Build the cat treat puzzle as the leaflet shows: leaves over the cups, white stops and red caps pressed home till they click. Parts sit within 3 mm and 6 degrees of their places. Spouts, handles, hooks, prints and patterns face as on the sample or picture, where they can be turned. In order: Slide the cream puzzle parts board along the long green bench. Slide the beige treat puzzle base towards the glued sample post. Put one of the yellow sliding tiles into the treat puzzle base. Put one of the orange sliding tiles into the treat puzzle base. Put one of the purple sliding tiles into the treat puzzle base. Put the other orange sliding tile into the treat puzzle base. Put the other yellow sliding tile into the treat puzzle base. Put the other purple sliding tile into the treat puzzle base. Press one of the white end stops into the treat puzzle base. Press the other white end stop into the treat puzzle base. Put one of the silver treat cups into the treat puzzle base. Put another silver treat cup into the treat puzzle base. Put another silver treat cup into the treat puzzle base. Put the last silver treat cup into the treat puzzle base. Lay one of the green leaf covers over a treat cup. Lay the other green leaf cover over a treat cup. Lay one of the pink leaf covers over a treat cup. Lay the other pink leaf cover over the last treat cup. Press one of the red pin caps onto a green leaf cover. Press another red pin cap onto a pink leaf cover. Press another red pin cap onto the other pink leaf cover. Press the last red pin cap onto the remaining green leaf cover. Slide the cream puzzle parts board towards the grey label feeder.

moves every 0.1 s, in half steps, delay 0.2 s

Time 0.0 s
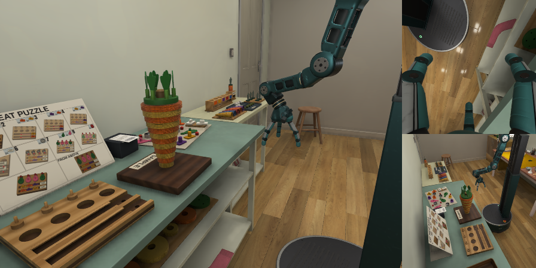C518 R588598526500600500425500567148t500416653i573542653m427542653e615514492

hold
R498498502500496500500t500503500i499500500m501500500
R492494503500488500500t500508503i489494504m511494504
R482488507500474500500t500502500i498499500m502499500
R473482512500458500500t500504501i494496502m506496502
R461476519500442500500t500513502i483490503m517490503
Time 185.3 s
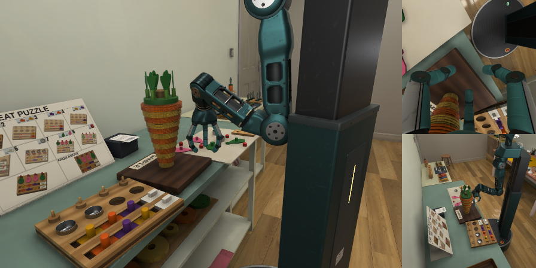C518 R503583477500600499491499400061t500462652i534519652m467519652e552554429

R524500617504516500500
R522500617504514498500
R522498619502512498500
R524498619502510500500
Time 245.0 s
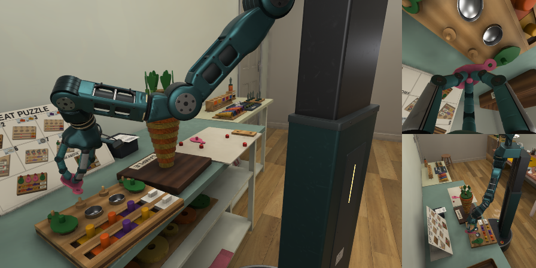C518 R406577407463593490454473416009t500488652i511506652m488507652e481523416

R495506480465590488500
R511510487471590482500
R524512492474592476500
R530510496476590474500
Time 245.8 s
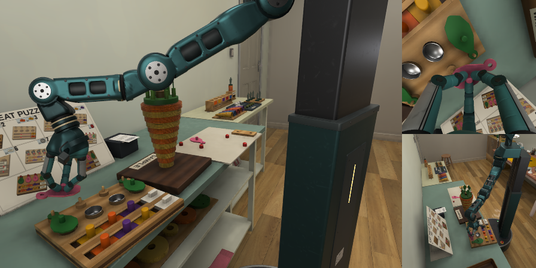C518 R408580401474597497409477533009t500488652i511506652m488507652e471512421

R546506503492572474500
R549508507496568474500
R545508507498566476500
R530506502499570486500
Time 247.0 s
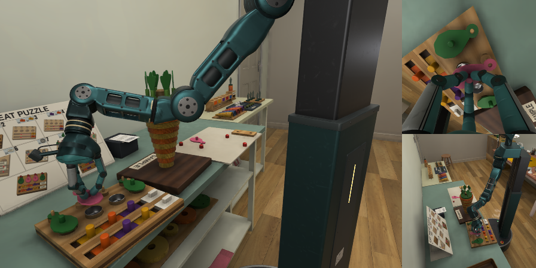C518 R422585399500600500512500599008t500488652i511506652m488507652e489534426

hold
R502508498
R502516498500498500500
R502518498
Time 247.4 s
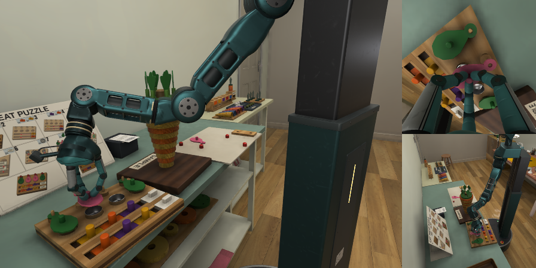C518 R422585399500600500513500599008t500488652i511506652m488507652e489534426

R500514500
R500508502
R498504504
R498502502
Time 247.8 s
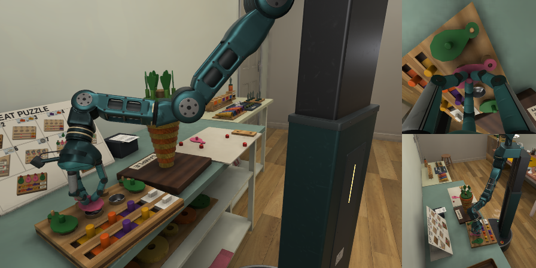C518 R422589399500600500512500599008t500488652i511506652m488507652e490534426

R498502498
R498504498
R500510500
R502514500
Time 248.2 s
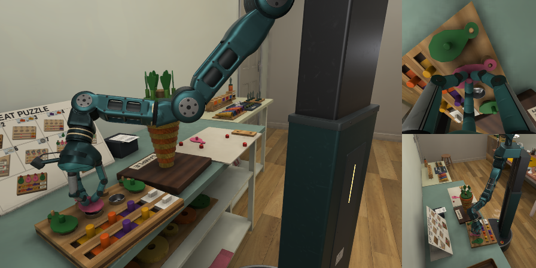C518 R422589399500600500512500599008t500488652i511506652m488507652e489534426

R502516500
R500512500
hold
hold
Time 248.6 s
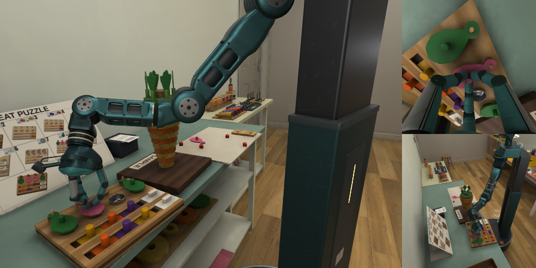C518 R422592399500600500512500599008t500488652i511506652m488507652e489534426

hold
Rt500504498i495496497m506497497
Rt500499500i499500500m501500500
Ri501500500m499500500
R500496500t500499500i501501500m499501500
R500484500t500498500i502501500m498501500
R500472500500496500500t500497500i502501500m498501500
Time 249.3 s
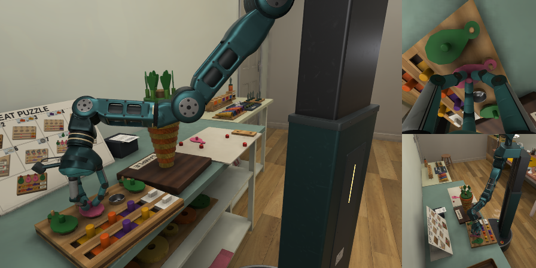C518 R422592399500600500512500599012t500486652i512507653m487508653e489534426

R500460502500480500500t500491500i507504500m493504500
R500454504500462500500t500491500i508504500
R498464506500442500500
R498484506500428500500
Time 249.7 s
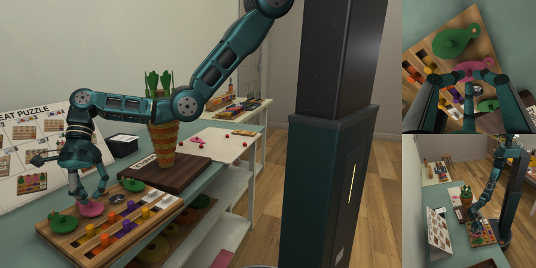C518 R422584400500600500498500600025t500479652i518510652m482511653e487532426

R492496507500422502500
R486498505500424506500
R470494502501430516500
R456492501502432524500
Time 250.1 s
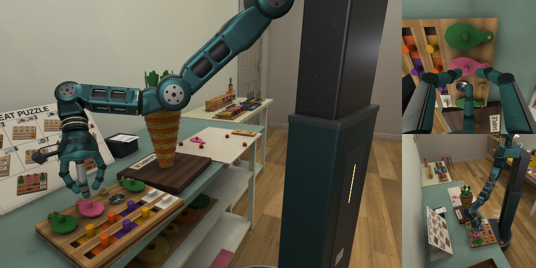C518 R420582401498600500448499585031t500476652i521512653m479512653e478522425

R454492501506430526500
R458494503510426525500
R462494503512420527500
R464494502514416527500
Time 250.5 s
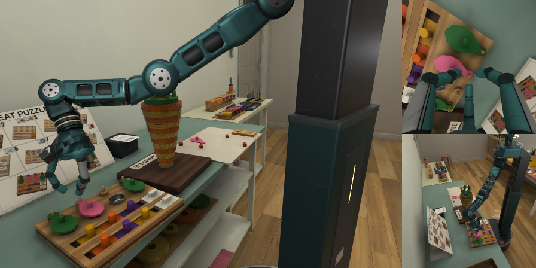C518 R411581401481598498415484549031t500476652i521512653m479512653e472512422

R466490500518412529500
R466484500522410531500
R474484502526410528500
R486488503530410524500
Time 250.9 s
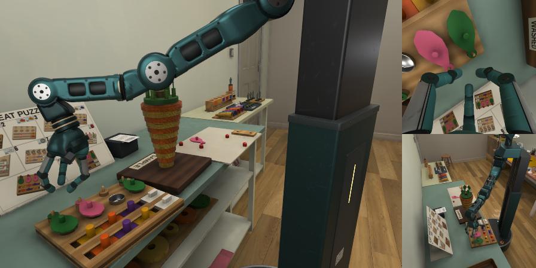C518 R403579402464593492408463489031t500476652i521512653m479512653e472512418

R507492508533410518500
R525494512537412510500
R550500521542414503500
R570504525544414497500
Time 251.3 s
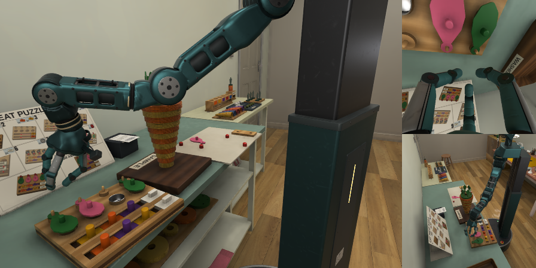C518 R403577403459590487440463429031t500476652i521512653m479512653e480522416

R594508534543422491500
R613508538541428487500
R623510542533440486500
R627510544525450486500
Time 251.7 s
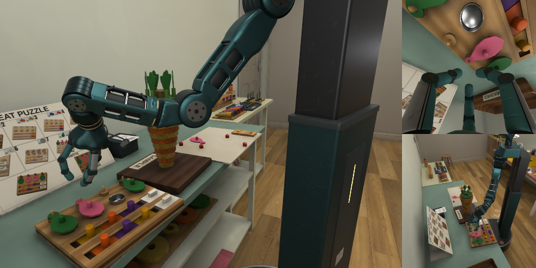C518 R422578410469595495490491401031t500476652i521512653m479512653e498539417

R627508548519460485500
R628508552515466485500
R624508558509474485500
R621508564505482486500
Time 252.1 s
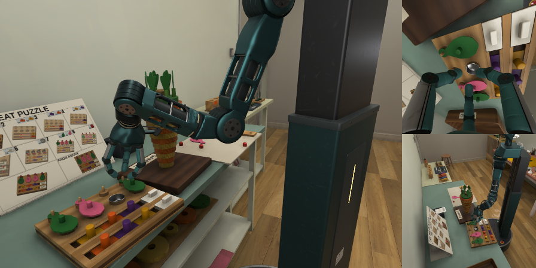C518 R448579420479598501520505402031t500476652i521512653m479512653e521550424

R615506570503490486500
R611506577501498486500
R608508583499508486500
R602508585499518484500
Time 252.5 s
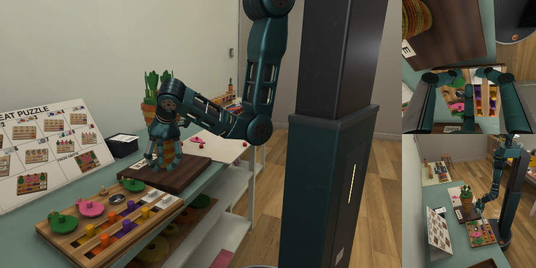C518 R473581434488599502529505405031t500476652i521512653m479512653e542554433

R594508590497528484500
R584506593497534486500
R563504598497536492500
R543502605500536496500
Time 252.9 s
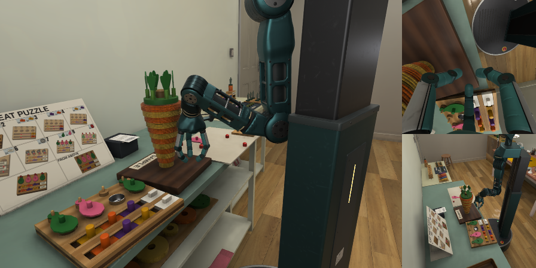C518 R493582453498600500513500401031t500476652i521512653m479512653e556553433

R527502610502532498500
R520502615502530498500
R512500617502528500500
R506500618502526500500
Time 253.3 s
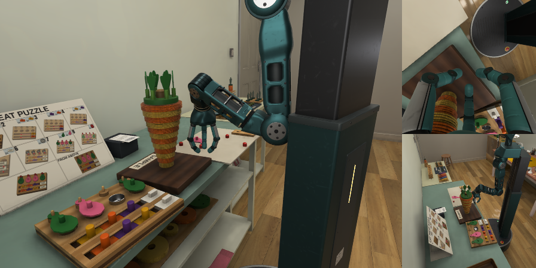C518 R501583475500600499490499401031t500476652i521512653m479512653e552554430

R498500618502522500500
R492500619502518500500
R488498617502514500500
R484498617504514500500
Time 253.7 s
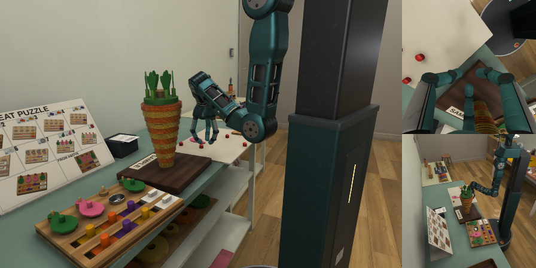C518 R502583498500600499474499404031t500476652i521512653m479512653e539554439

R482498617502514500500
R478500616502512500500
R476500616502512500500
R474500614502512500500
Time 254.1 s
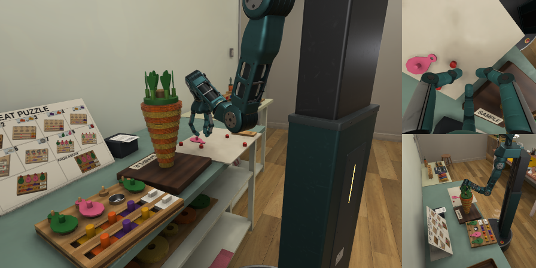C518 R499583522500600499465499406031t500476652i521512653m479512653e528549456

R471502612502512502500
R471508606502510502500
R476530586502508500500
R482552561502506500500
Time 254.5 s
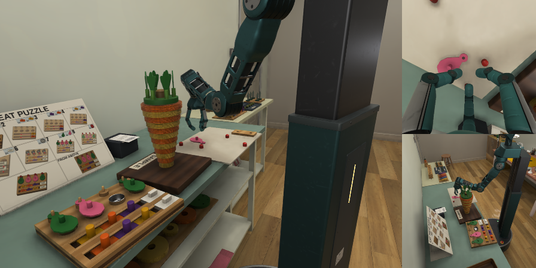C518 R493584545500600499458499409031t500476652i521512653m479512653e519539475

R490554533
R495538512
R496520502
hold
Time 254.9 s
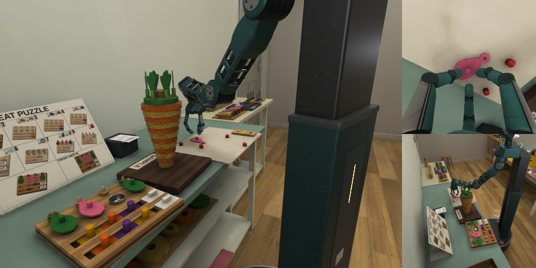C518 R491593554500600499455499411031t500476652i521512653m479512653e516534482

hold
hold
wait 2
R502512498t500505500i495497500m505497500
R504522496
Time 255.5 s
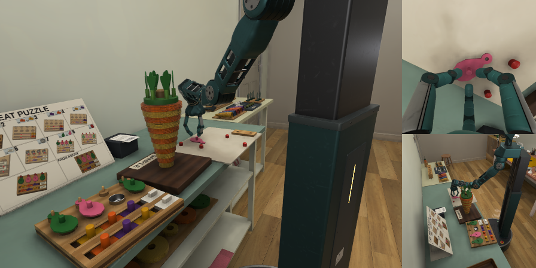C518 R491594554500600500455500411031t500476652i521512653m479512653e516534481

R504528496500502500500t500505500i495497500m505497500
R502524498t500505500i495497500m505497500
R500516500t500505500i495497500m505497500
Rt500505500i495497500m505497500
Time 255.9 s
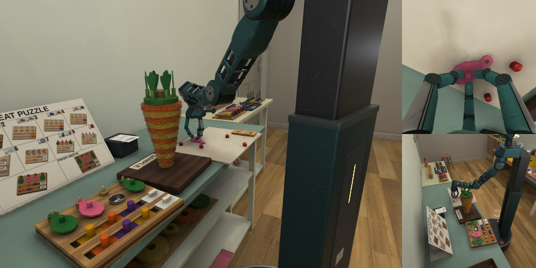C518 R491598553500600500455500411020t500481652i516509653m484509653e517534481

R500502500t500505500i495497500m505497500
Rt500501500i495497500m501499500
R500502500t500502499i496498498m504497498
R500500500t500506497i492496495m509495495
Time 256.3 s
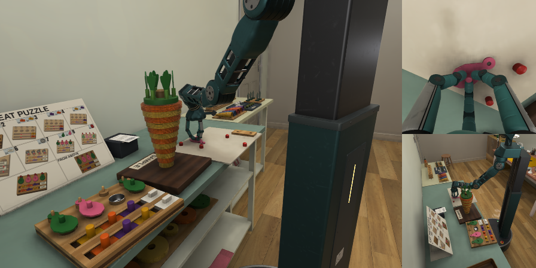C518 R491600553500600500455500411011t500486653i511507654m488507654e516534481

R500490500t500510495i489494492m513493492
R500472500t500507497i492495495m509495495
R501446492500498500500
R507426480t500506497
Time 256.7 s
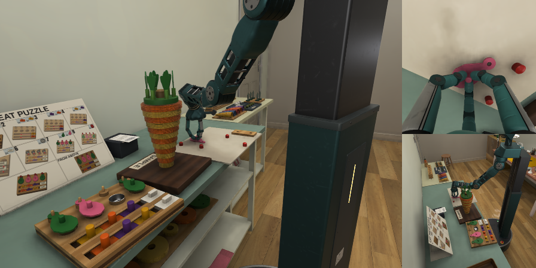C518 R491597553500600500455500411009t500486652i510506652m489506653e517534481

R515428455500496500500t500507497
R523444428500494500500t500508496i491495495m510494494
R528470408500492500500i490494494m511493493
R529488396498490500500t500509495m512493493
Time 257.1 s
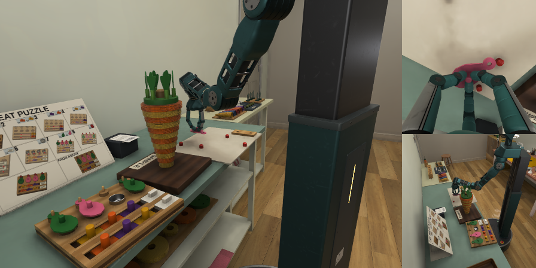C518 R494584545500600501457500410009t500486652i510506652m489506653e520540473

R527500390498490498500
R525502390498490498500
R521502388498488500500m511493493
R517502389498486500500
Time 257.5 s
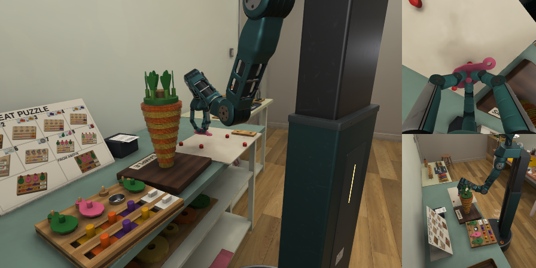C518 R500582523500600501463501407008t500487652i510506652m489506653e528549456

R512502387498486500500
R509502389498484500500
R503500390498482500500
R496500388498480498500
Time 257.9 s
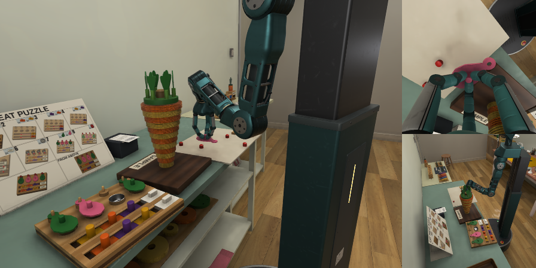C518 R502582500500600501473500404008t500487652i510506652m489506652e539554439

R490500388500478498500
R487502391498474500500
R481502391498470500500
R475502391498468500500
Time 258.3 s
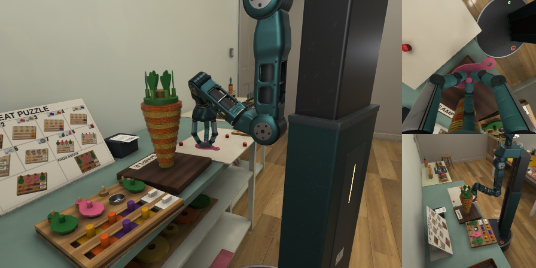C518 R501582476500600501489501401008t500487652i510506652m489506652e551554430

R465500394498468500500
R453500397498468502500
R433498402501468508500
R414496410503470512500
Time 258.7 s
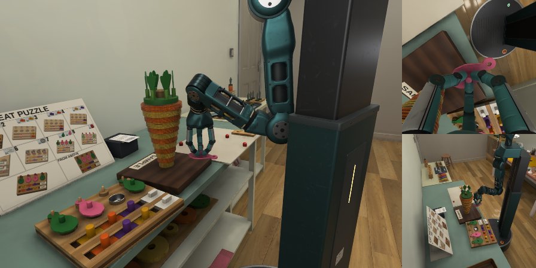C518 R495582455500600501512501401008t500487652i510506652m489506652e556553433

R396494415503478514500i490493494m511492494
R384492420501486516500i490493494m511492494
R381492430499498516500i490493494m511492494
R376494442497510516500i490493494m511492493
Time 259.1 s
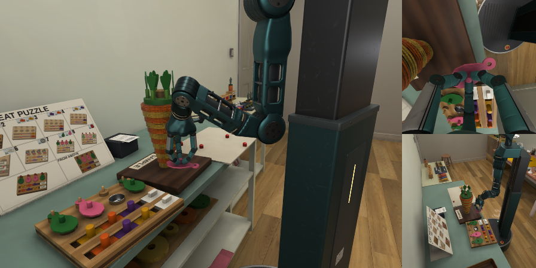C518 R475581437491600503528506404008t500487652i510506652m489506653e542554433

R371494455495522516500i490493494m511492493
R369492467493530517500i490493494m511492493
R366490479489538517500i490493494m511492493
R367490489485544519500i490493494m511492493
